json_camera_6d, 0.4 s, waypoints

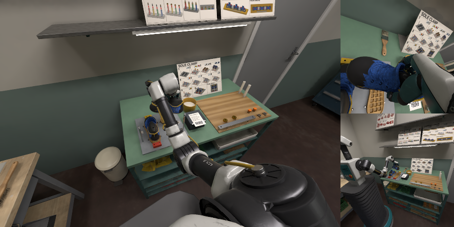R -9 -59 746, -5 73 68, 18 -67 72, 56, tips 16 12 124, 22 82 125, 4 83 125, -12 83 121, -28 89 109. Base. Head -30 45. Camera 710, 0 -71 -71
{"arm": {"position": [-0.009, -0.059, 0.746], "rotation": [-0.983, -0.158, 0.096, 0.178, -0.667, 0.723], "gripper": 0.056, "thumb": [0.016, 0.012, 0.124], "index": [0.022, 0.082, 0.125], "middle": [0.004, 0.083, 0.125], "ring": [-0.012, 0.083, 0.121], "little": [-0.028, 0.089, 0.109]}, "base": [0.000, 0.000, 0.000], "head": [-0.524, 0.785]}

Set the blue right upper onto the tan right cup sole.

{"arm": {"position": [-0.008, -0.027, 0.783], "rotation": [-0.785, -0.497, 0.370, 0.603, -0.473, 0.643], "gripper": 0.041, "thumb": [0.016, 0.042, 0.117], "index": [0.021, 0.066, 0.123], "middle": [0.005, 0.073, 0.124], "ring": [-0.013, 0.080, 0.122], "little": [-0.028, 0.090, 0.109]}, "base": [0.000, 0.000, 0.000], "head": [-0.522, 0.784]}
